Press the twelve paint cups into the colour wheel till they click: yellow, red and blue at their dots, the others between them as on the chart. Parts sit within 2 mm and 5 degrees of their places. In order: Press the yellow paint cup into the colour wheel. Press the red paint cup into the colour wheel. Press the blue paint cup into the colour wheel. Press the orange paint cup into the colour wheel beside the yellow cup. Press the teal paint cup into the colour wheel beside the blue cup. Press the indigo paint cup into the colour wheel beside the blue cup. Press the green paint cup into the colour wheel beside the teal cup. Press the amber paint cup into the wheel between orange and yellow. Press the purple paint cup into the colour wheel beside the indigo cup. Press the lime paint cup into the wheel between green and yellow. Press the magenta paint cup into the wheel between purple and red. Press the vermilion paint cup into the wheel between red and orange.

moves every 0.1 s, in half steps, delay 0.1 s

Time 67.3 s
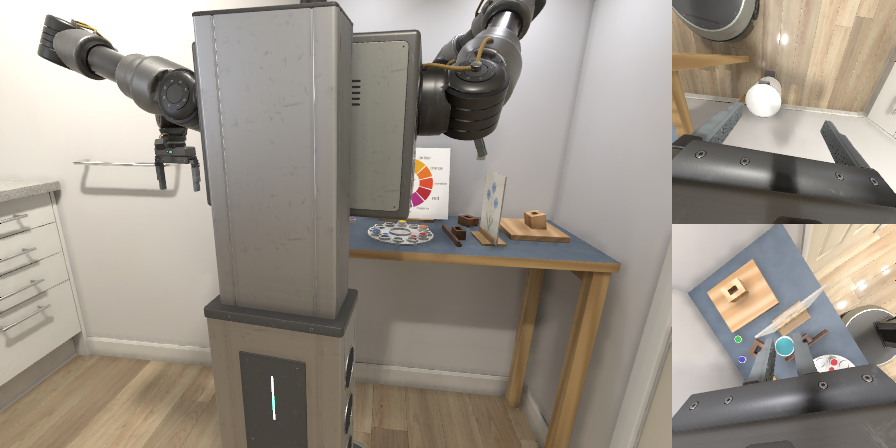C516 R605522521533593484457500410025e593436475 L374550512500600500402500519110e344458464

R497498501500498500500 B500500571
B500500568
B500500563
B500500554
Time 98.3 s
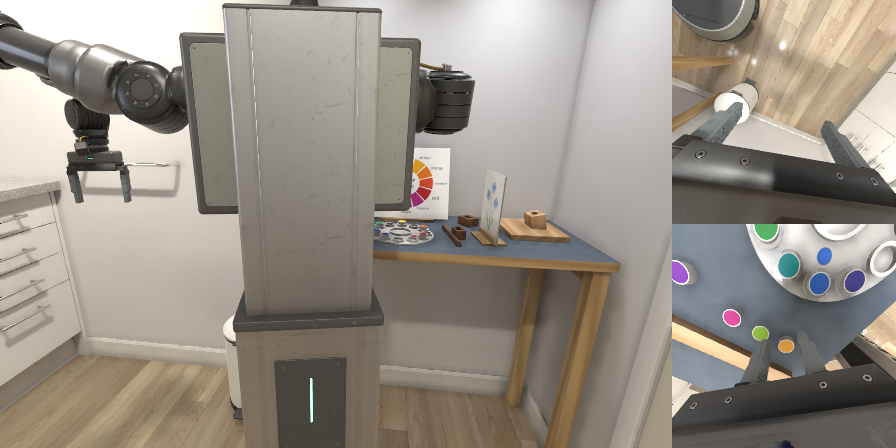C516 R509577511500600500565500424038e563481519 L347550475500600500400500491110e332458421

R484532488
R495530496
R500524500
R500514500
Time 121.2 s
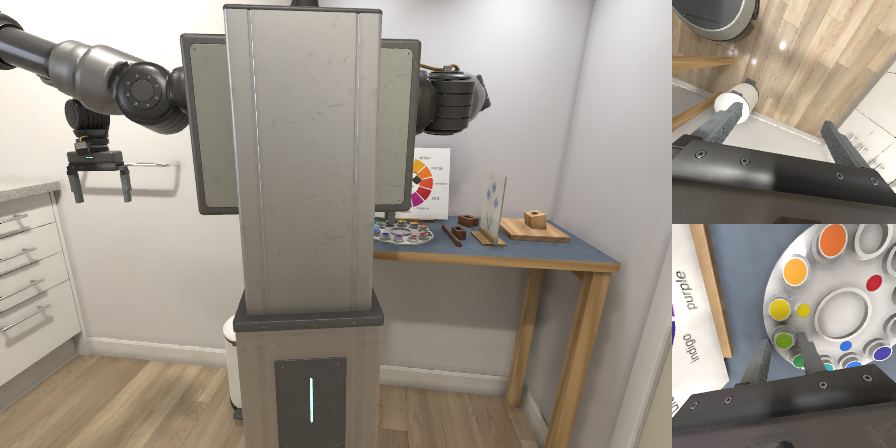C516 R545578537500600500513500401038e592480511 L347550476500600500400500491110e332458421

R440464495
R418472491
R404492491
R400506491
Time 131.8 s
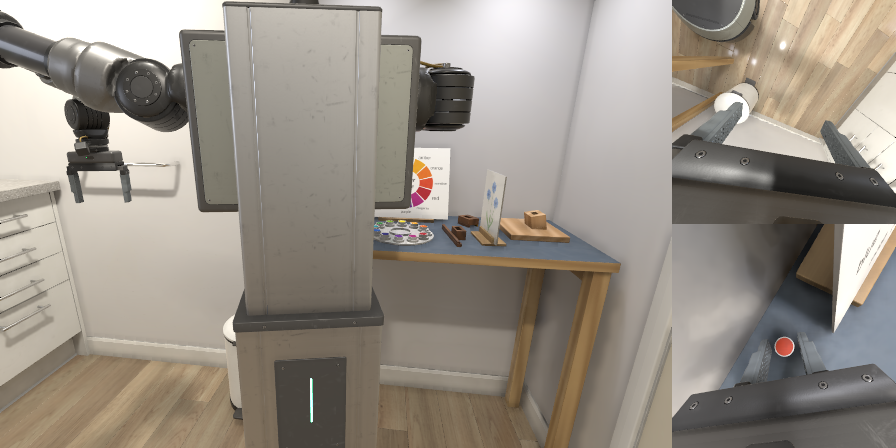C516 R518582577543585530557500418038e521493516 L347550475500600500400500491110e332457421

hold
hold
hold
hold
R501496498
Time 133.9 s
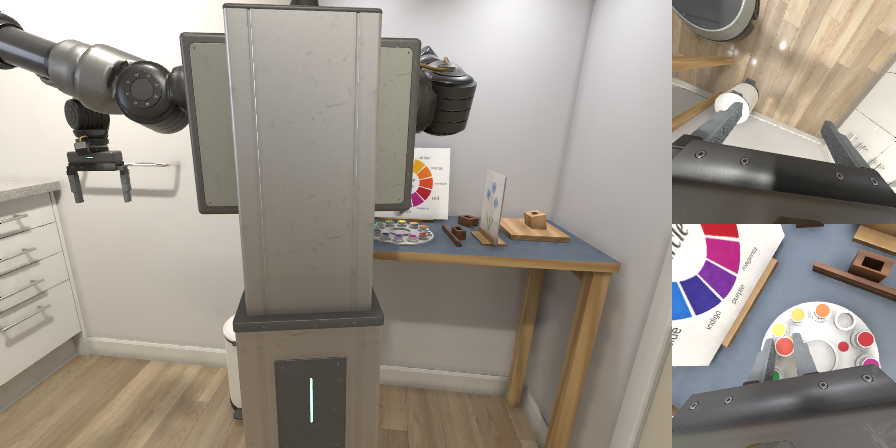C516 R558569528542585530557500418025e566464516 L347550475500600500400500491110e332458421

R573512431
R560516440
R545518453
R529518467
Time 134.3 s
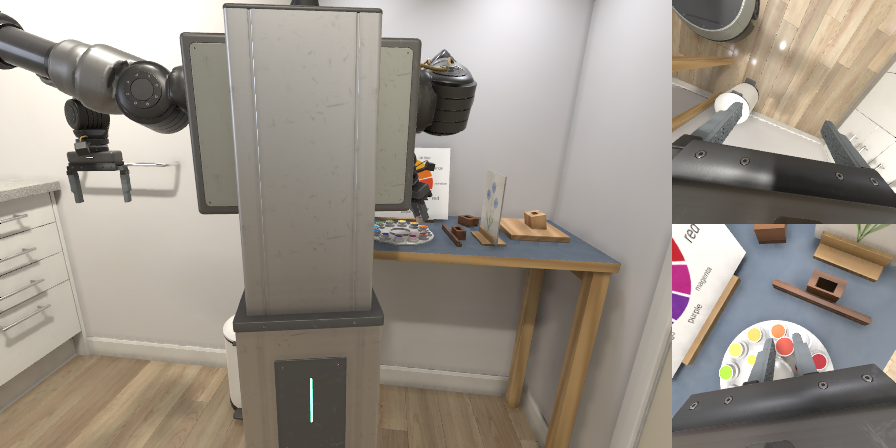C516 R571572516543585530557500418025e575468515 L347550475500600500400500491110e332458421

R516518481
R506512492
R502506496
hold
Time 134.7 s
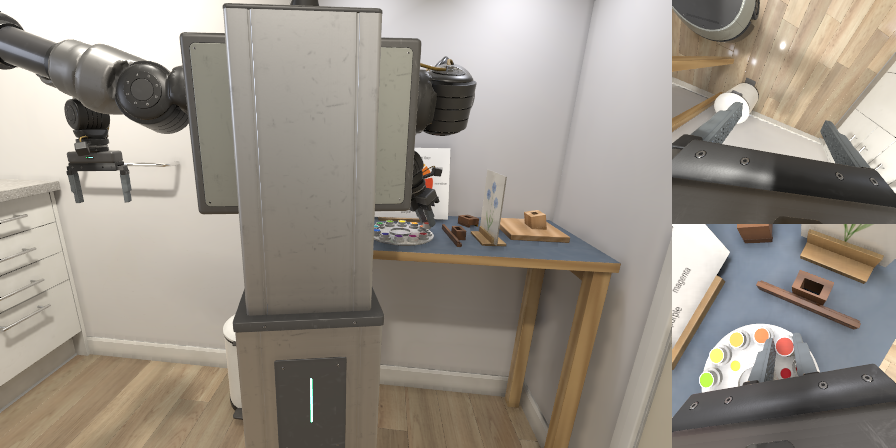C516 R573575513543585529557500418025e576471515 L347550475500600500400500491110e332458421

hold
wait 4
R502508501e499500502
R502516501
R502516501
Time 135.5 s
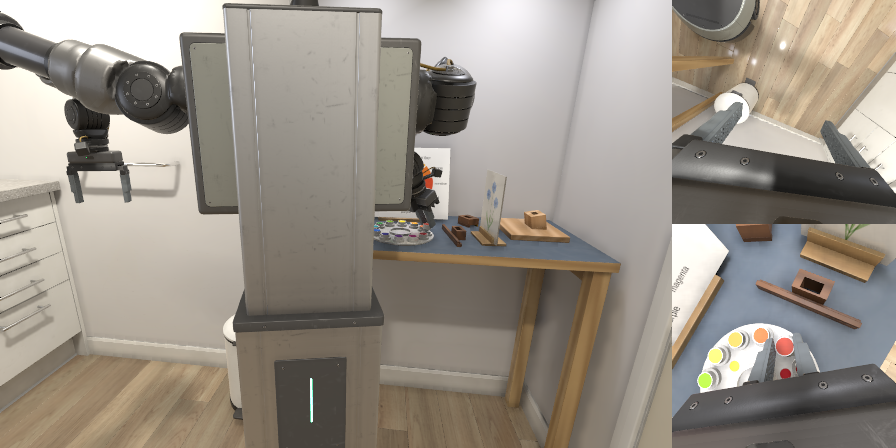C516 R573577513543585529557500418025e575472516 L347550475500600500400500491110e332458421

R500512500
R500510500
R500512500
R500514500
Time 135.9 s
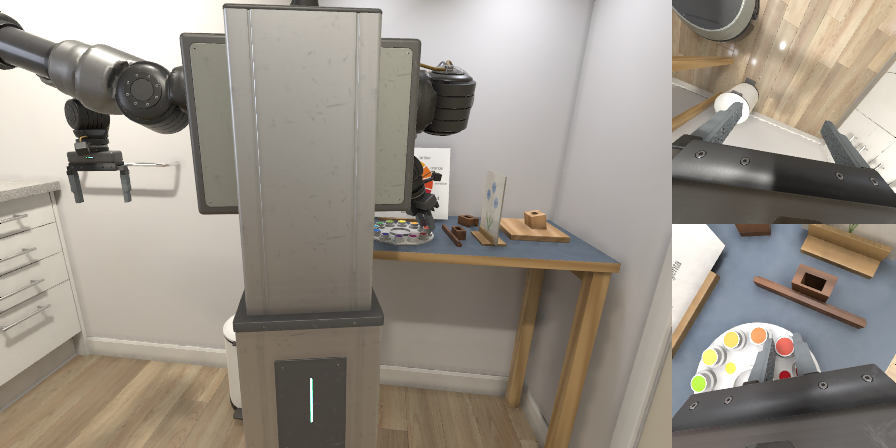C516 R573579513543585529557500418025e575474516 L347550475500600500400500491110e332458421

R502518501
R504518502
R504520502
hold
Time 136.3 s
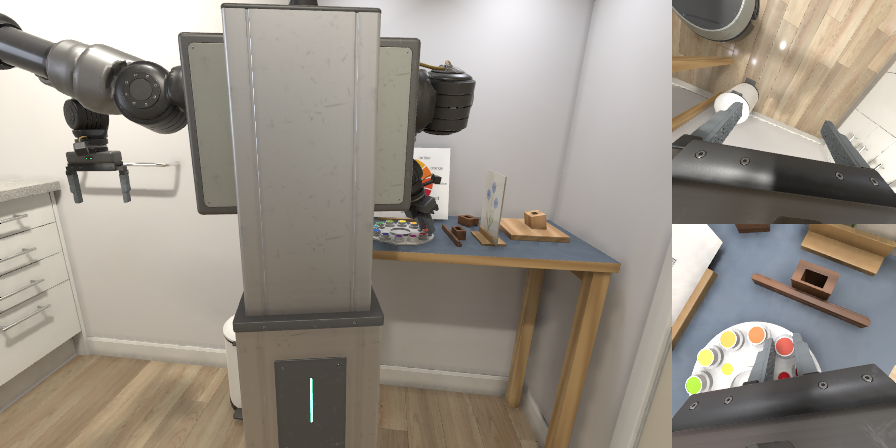C516 R573581513544585530557500418025e575476517 L347550475500600500400500491110e332458421

hold
R502510501
R502504501
R500502500
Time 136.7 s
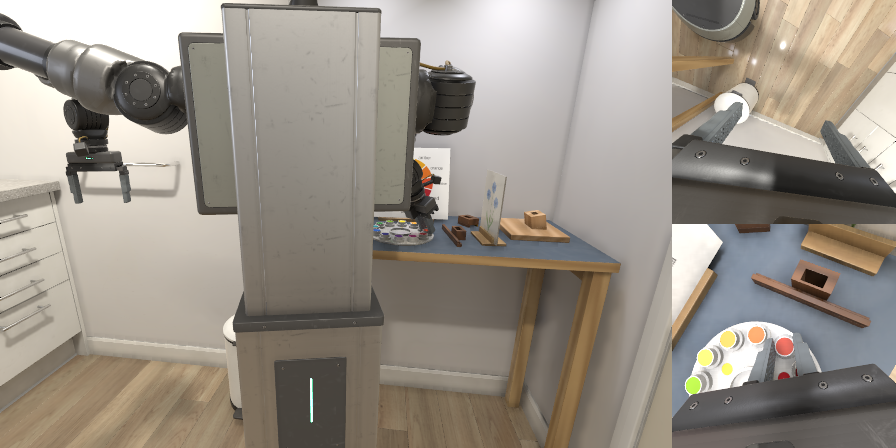C516 R573581513543585530557500418025e575476517 L347550475500600500400500491110e332458421

hold
hold
hold
R500502500499500502510
hold
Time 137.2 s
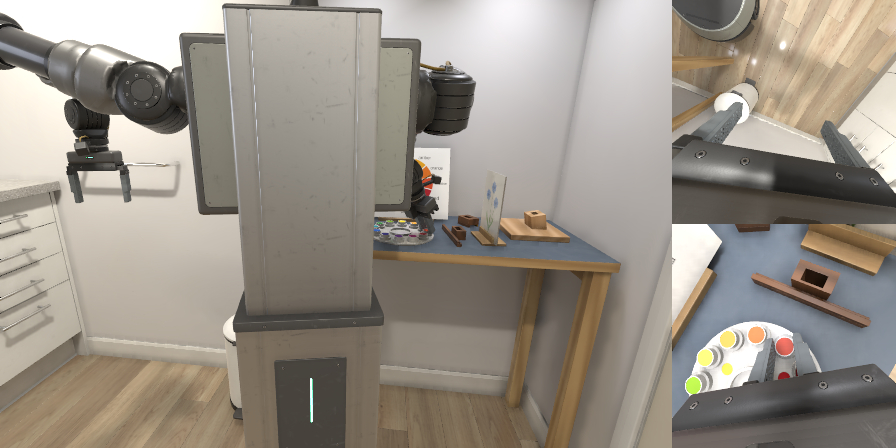C516 R573581513543585530557500418025e575476516 L347550475500600500400500491110e332458421

hold
R500502500500500500500
hold
hold
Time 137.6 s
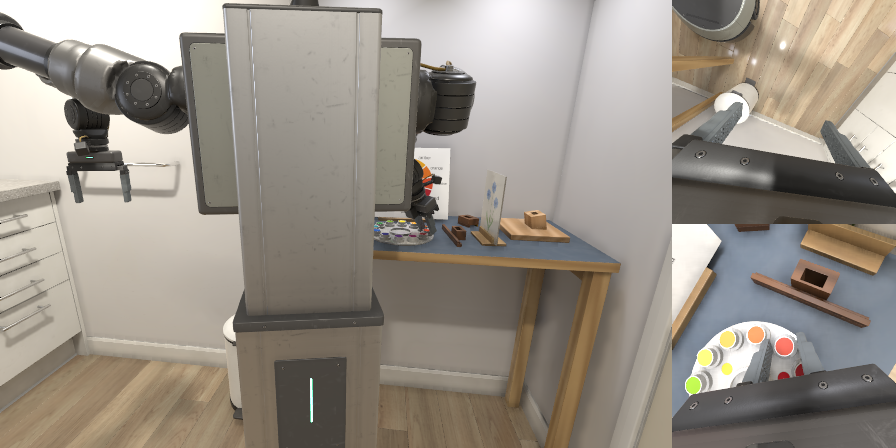C516 R573581513543585530557500418034e575476516 L347550475500600500400500491110e332458421

R502496501
R500486500499500502500
R500468500494500508500
R496450503487500518500
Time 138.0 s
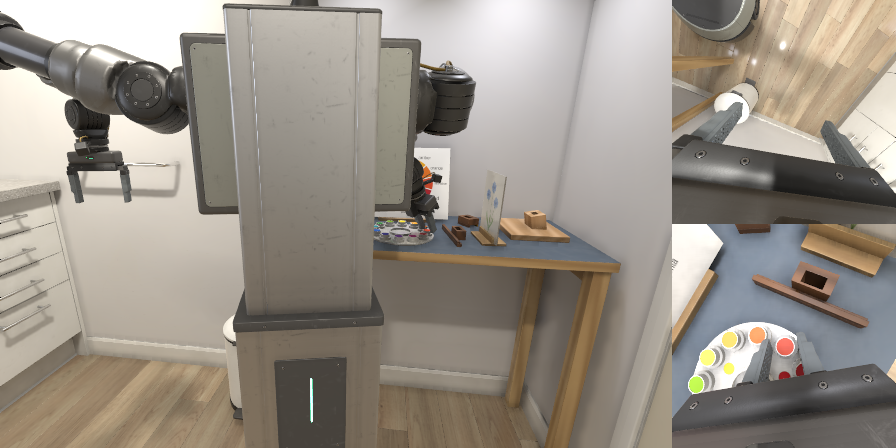C516 R573578513541587528557500418035e579472515 L347550476500600500400500491110e332458421

R496442505482500529500
R493444505480500532500e637460415
R493446505479500534500
R493446505477500533500
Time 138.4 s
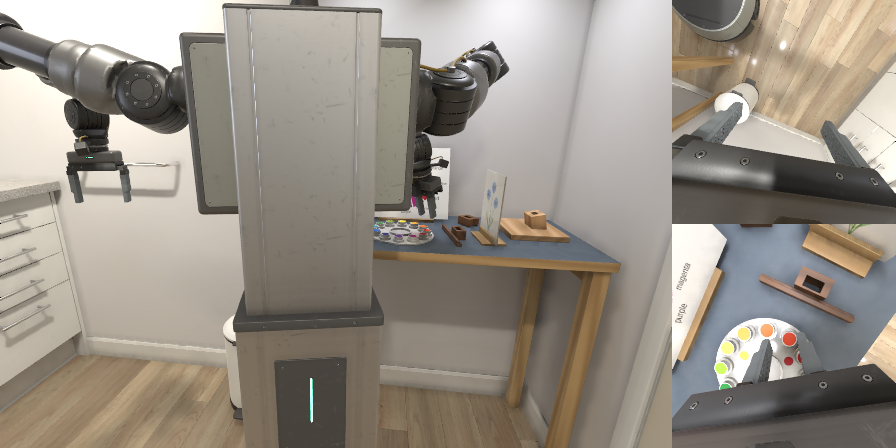C516 R572566514522596515557500418035e604463499 L347550475500600500400500491110e332458421

R490444506478500532500
R490446506482500527500
R494456504488500521500
R496470503491500514500
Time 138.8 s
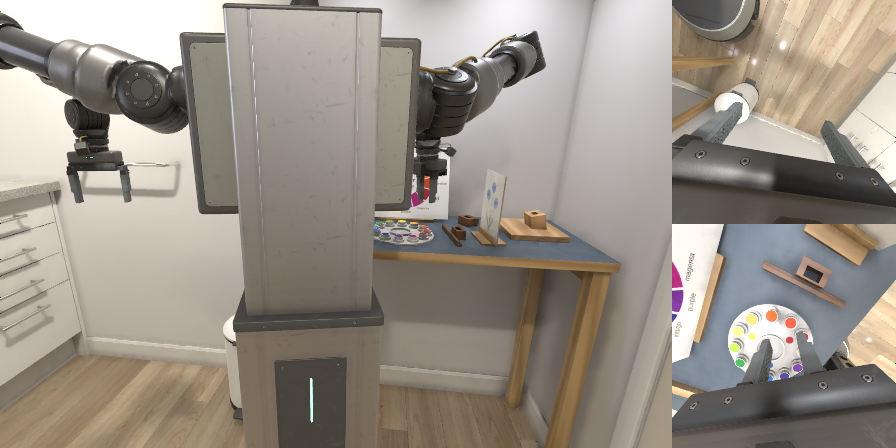C516 R570555515503600502557500418035e616459487 L347550475500600500400500491110e332458421

R499484502495500506500
hold
hold
hold
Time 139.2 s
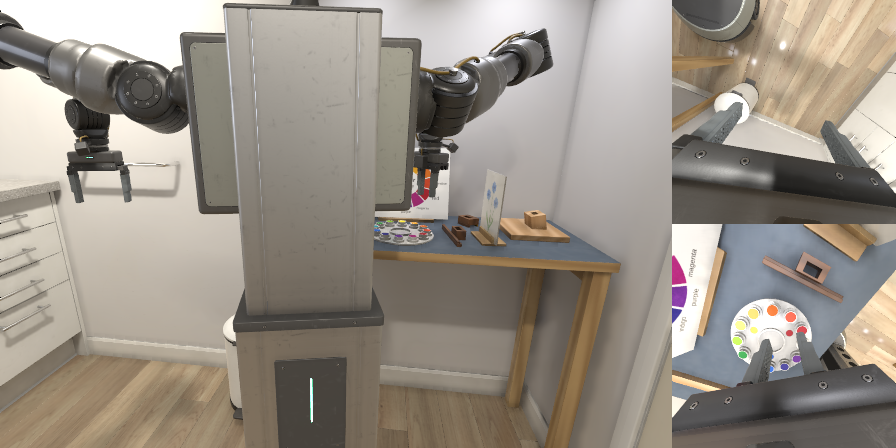C516 R570553516500600500557500418035e617459486 L347550475500600500400500491110e332458421

hold
hold
hold
hold
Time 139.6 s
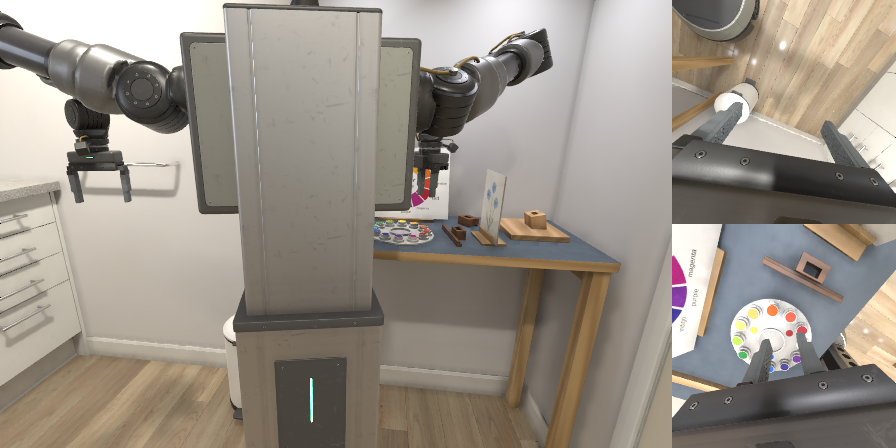C516 R570553516500600500557500418035e617459486 L347550475500600500400500491110e332458421

hold
hold
hold
hold
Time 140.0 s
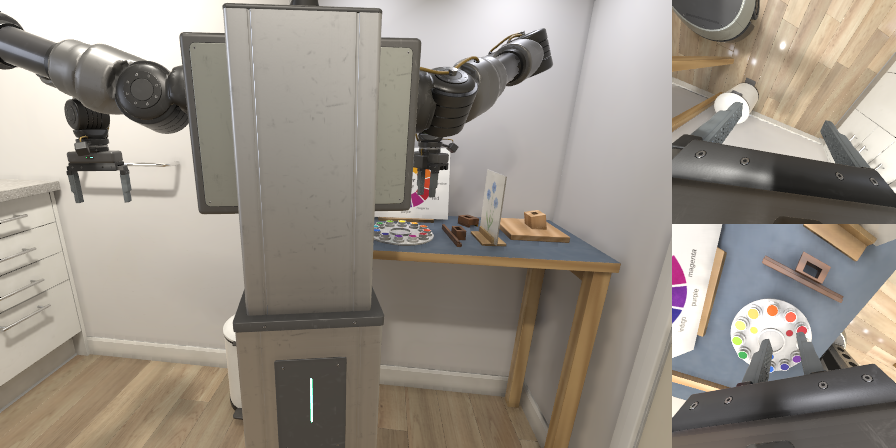C516 R570553516500600500557500418035e617459486 L347550475500600500400500491110e332458421

done
